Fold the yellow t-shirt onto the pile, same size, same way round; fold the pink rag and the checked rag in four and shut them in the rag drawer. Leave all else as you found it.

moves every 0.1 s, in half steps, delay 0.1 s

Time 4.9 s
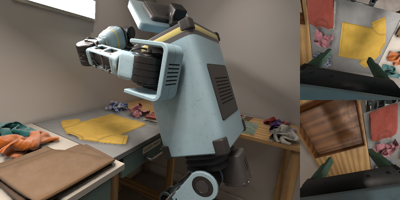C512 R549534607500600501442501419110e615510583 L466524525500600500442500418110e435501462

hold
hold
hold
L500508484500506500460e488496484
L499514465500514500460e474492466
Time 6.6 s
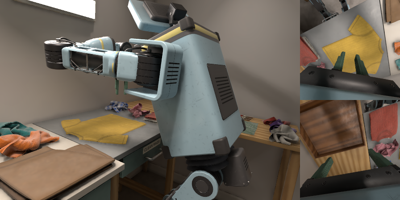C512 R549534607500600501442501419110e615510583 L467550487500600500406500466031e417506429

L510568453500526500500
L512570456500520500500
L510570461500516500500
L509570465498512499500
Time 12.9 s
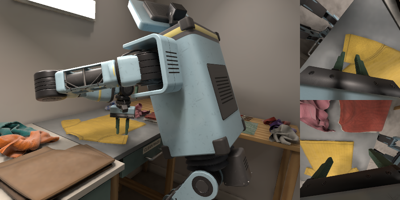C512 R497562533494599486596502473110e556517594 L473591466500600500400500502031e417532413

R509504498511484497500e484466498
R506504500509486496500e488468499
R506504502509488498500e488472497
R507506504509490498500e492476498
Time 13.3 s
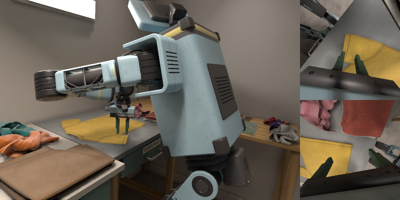C512 R498563533498600493599501484110e553509593 L473591466500600500400500502031e417532413

R507504504507492498500e493478496
R505502503505494497500e493482496
R506502502505496497500
R504500501504496499500e496488499
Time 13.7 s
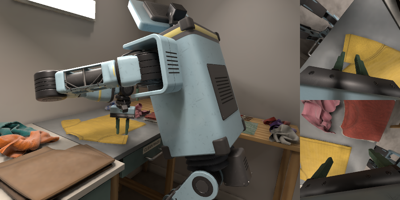C512 R500564533500600498599500490110e551505593 L473592466500600500400500502031e417532413

R501500502e499488498
hold
hold
hold
R497514495500496500460 L501502498
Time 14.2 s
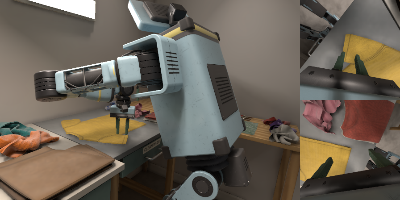C512 R500564534500600500600500491110e551503592 L473591466500600500400500502031e417532413

R493528488500490500460 L502504499
R490540485500486500460 L503506497
R488548484500482500500 L503508497
R488554482500480500500 L503508497
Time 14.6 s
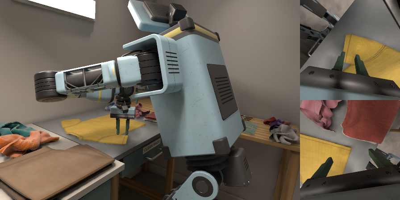C512 R499569532500600500600500497110e547506592 L473592466500600500400500502031e417533413

R488558482500480500460 L503508497
R490562485500480500460 L503508497
R491564487500482500460e477530492 L501508496
R494558490500488500466 L501508496
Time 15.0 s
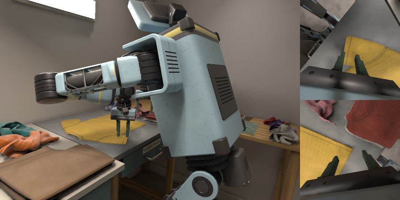C512 R496582528501600500599499512065e541513590 L474594465500600500400500502031e418534413

R494554492499492502500 L503508497
R497546495499494502500 L503508497499500502500
R499536498500496500500 L502506499
R499518498
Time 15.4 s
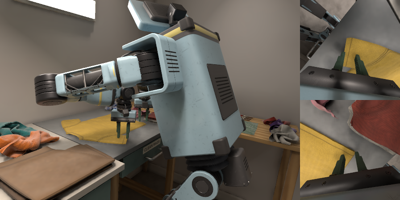C512 R495594526500600500598500520031e538520588 L474596464500600500400500502031e418535412

hold
R500500500
hold
L500500500
R500502500 L500502500
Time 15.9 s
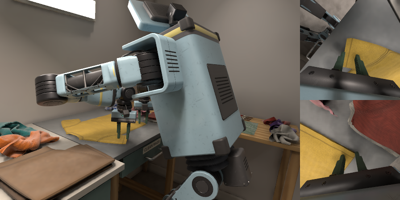C512 R495596526501600500598499520031e537521588 L475596464499600500400499502031e418536413

R500506500 L500504500
R500506500 L500506500
R500506500 L500504500
R500506500 L500504500
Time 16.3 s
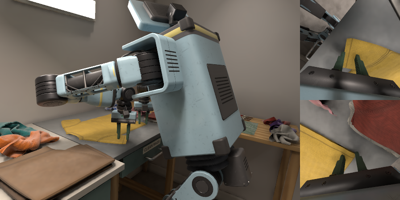C512 R495597526501600500598499520031e537522588 L475597464499600500400499502031e418536412

R500504500 L500506500
R500504500 L500506500
R500506500 L500504500
L500504500
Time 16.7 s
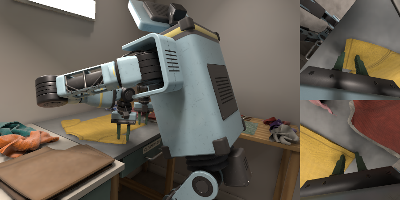C512 R495598526500600500598500520030e537522588 L475598464499600500400499502031e419537412

L500506500
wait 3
R500506500500500500494 L500504500500500500494
R500504500
R502504501501500498494 L498504499500500500494
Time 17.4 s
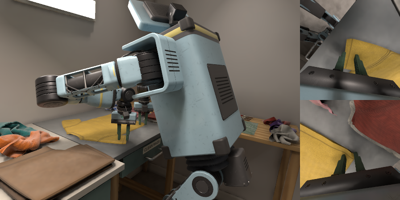C512 R495598526500600500598500520025e537522588 L475598464500600500400500502025e419537412

hold
R502506501500500500494 L498504499500500500494
hold
R502504501499500498496 L500506500500500500495
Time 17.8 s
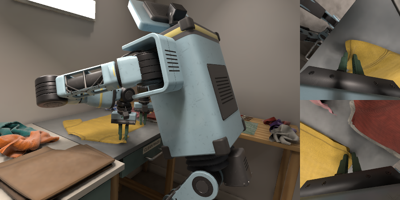C512 R495598526499600500598501521013e537522588 L475598464500600500400500502015e419537412

hold
R500506500500500500497 L498504499500500500497
hold
L500504500498500499497
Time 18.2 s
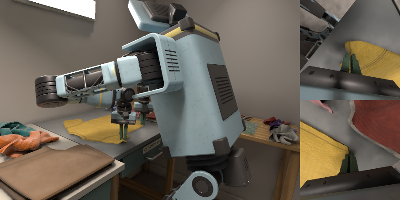C512 R495598526499600500598501521003e537522588 L475598464500600501400500502006e419537412

hold
R502504501501500498497
hold
L498506499
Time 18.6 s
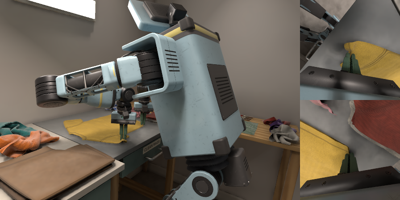C512 R495598526500600500598500521003e537522588 L475598464500600500400500502004e419537412

R502506501500500500504 L498506499499500502504
hold
L500504500
hold
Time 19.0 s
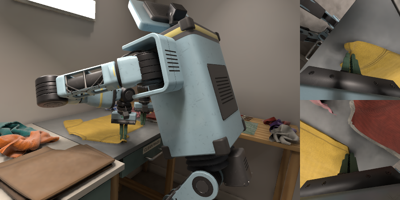C512 R495598526499600500598501521003e537522588 L475598464500600500400500502004e419537412

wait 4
L498506499
hold
hold
R499502502499506498500 L498496499500502500500
R499498502499514496500 L498486499500508500500
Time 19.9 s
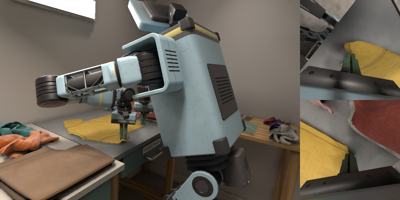C512 R495598526499600500598501520003e537522588 L475598464500600500400500503004e419537412

R499494502499516498500 L498480501500510500500
R500490500500516500500 L497476503500512500500
R499490502500518500500 L495476503500512500500
R498490501501520498500 L493476504500514500500
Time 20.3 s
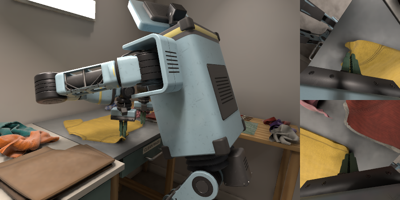C512 R495596526501600500600499508003e538522588 L474593465500600500401500510004e418534412

R495490503501520498500 L490476508500514500500
R495490503500520500500 L488474507500514500500
R495490503500520500500 L485474508500514500500
R495490503500520500500 L485476510500516500500
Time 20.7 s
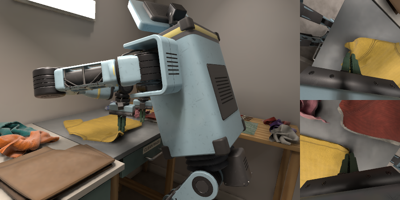C512 R494594527501600499600499493003e538522588 L472588466500600500402500521004e417530412

R493490504500522500500 L480476511500516500500
R492490506500522500500 L480478513500516500500
R492490506502524499500 L477478515500516500500
R492492506502524499500 L475480516500516500500
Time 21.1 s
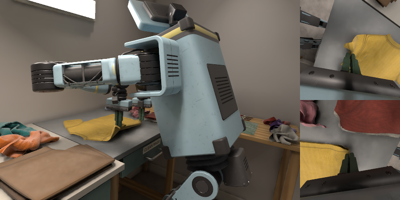C512 R492592528501600499597499477003e538522588 L468583469500600500405500532004e416525412

R490494506500522500500 L473482517500516500500
R490494506498522499500 L473484517498516499500
R490494508496524499500 L470488519497516497500
R490494508496524499500e503494503 L470490521495518497500e498482506
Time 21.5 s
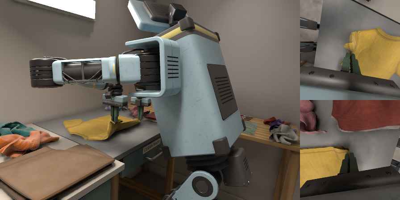C512 R490590529501600499592498461003e538521588 L462579472500600499410501543004e415521411

R490496508494524498500 L470492521491518495500
R490498508492524498500 L470494521489518495500
R490498508491524495500 L468498520488516493500
R488500507489524495500 L468500520486516492500
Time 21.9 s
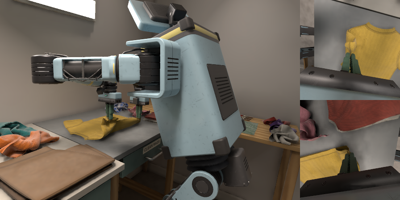C512 R488589531502600494583495445003e540521589 L455577477504600492416508554004e415519414

R488500507489524495500 L470504521486518490500
R490502508487524494500 L470506519484518490500
R490502508487524494500 L470508519484516490500
R490502508488524493500 L473512517484516490500
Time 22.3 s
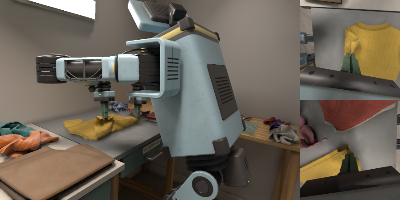C512 R485590532504599484572486432003e542523590 L448578481510597480425521563004e416519419

R490504506488522493500 L473514516483516487500
R492506506486522492500 L475516516483516487500
R492506506488522493500 L477516515485514488500
R493506504488522491500 L480518513487514488500
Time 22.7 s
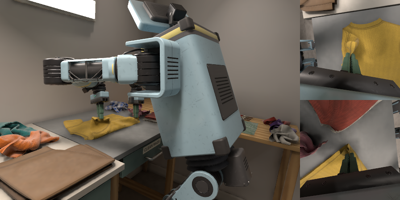C512 R483590534506596473558475423003e544525590 L442581485516593466435536567004e417521427

R495506503490520491500 L480520511489514489500
R495506505490520491500 L483522510489514487500e513508537
R495508505492520492500 L485522510489514487500e513498537
R495508503492520490500 L487520509490514489500e512494534
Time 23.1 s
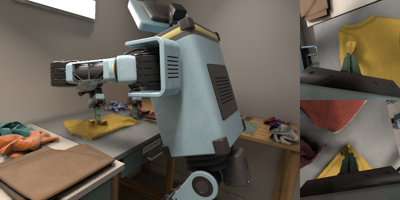C512 R482592534508593465544465417003e545527590 L438585487521587456447548570004e420524435

R498508501494518490500 L490522506494512490500e510502525
R498506501496516493500 L493520504496510491500
R498506501496516493500 L495522503496510491500
R498508501498516491500e498498499 L495522503498512491500
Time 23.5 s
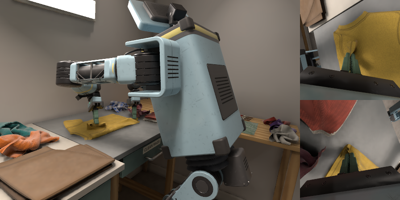C512 R481593535509591460530459414003e545529590 L436590488524584450457555572004e422524441

R500508500500516492500 L495520503500510494500
R500506500500514494500 L498518501500508494500
R500504500499508496500 L500512500501506496500
hold
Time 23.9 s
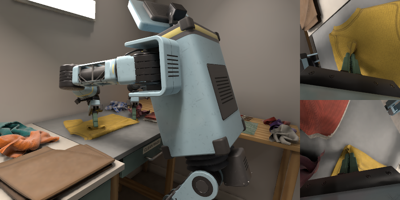C512 R481595535510590458519457412003e545529589 L436594489525582448465558574004e424527443

hold
hold
R499498504504500501527 L499498504502500501526
R498496508505500503500 L496496507503500503500
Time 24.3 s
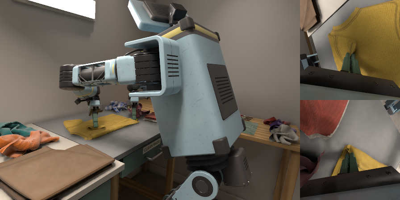C512 R481595535510590458518457411004e545529589 L436594489524582449465557575004e424527443

R497496510509500505500 L495494511507500504500
R497494512514500504500 L494494515513500506500
R496494515518500503500 L493494519516500509500
R495496517520500503500 L493496519518500509500
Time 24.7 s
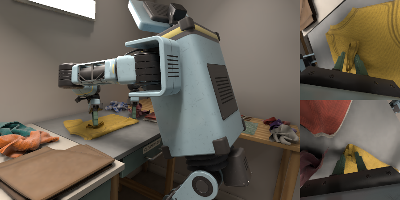C512 R480593537507594466519465408030e545527590 L434593492521587455463550578030e423526443

R495496517522500504500 L490498520522500510500
R493494517522500504500 L488496522524500511500
R490490514519500505500 L489492520521500508500
R488486513515500504500 L485488517517500507500
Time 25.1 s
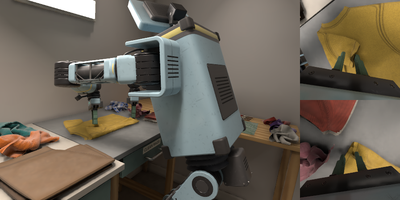C512 R479592541504598481520481404030e543524590 L432592496514594469460534585030e421524439

R486484513512500501500 L483484516511500505500
R486480513510500501500 L486480515509500505500
R487480511508500502500 L486480513507500504500e497482497
R489482510506500502500 L487482509507500504500e497482497
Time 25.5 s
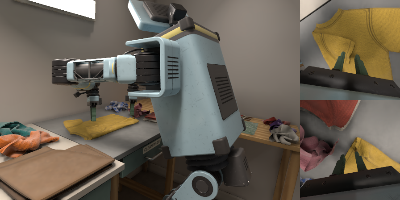C512 R476588544502599490520490403030e541521589 L429588499510597477459525588030e420522436

R492484506506500502500 L492486508
R495488505 L495490505504500501500
hold
hold
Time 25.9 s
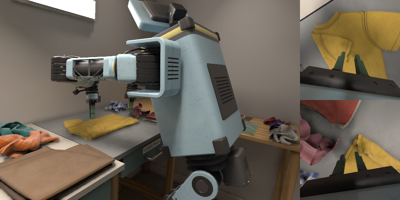C512 R475585545501600493520493402030e540518589 L427586501509598481459521589030e420519436

L500500500
hold
R496500501 L498498501
R486498507502500501500 L488498507502500501500
R471496515502498501500e481490493 L474496512503500503500
R459496522502498501500 L462496517507498504500
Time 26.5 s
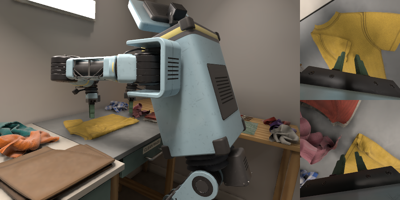C512 R473585546501600494520493402030e539518589 L426585502509598481459521589030e420519436

R452496526504498501500 L455494521509498505500
R449496528 L450496524509500505500
R445496529504500501500 L448496525509500505500
R444500531506500502500 L448498525509498505500
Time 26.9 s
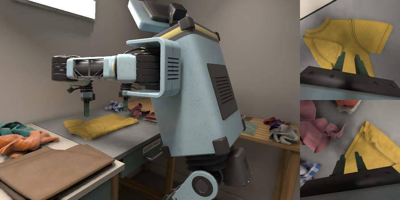C512 R463584551501600495522495402030e533517586 L417584506506599487458514589030e420519437

R447500529506498502500 L449500528511498505500
R449502528506498502500 L452504526511500505500
R452506526e464498478 L454510525509500505500e507500519
R456518524 L461520523507498504500
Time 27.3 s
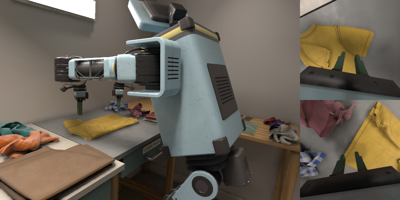C512 R452584557500600499522499403030e525518581 L406584511503600494457506590030e421520440

R463528521502500501500 L466528520505498503500
R473534517 L473532516505500503500
R478528513 L480526511
R488516505 L490514506
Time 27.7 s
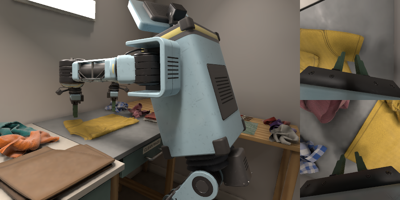C512 R444589561500600500522500403030e518520576 L398589516501600499456501590030e423522445

L497506503
R500500500
hold
R500502500
